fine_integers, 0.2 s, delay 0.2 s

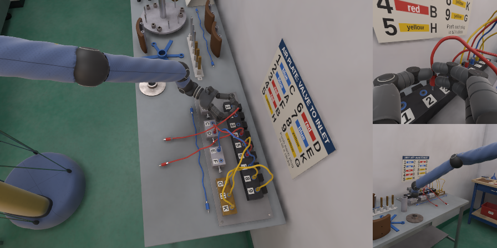R 326 -1263 107, -39 -91 -11, -92 40 -6, 1, tips 0 -16 160, 15 4 160, -15 11 160. Base. Camera -252 -1130 1041, 46 7 -88, 13 -99 -1
32553,-126283,10715,9301,-15060,9133,60,0,-1576,15991,1517,352,15972,-1517,1117,15996,0,0,0

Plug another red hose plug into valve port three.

30199,-129061,9425,9315,-14281,9306,60,0,-604,15380,1517,-310,15572,-1517,393,15622,5,-1,-1
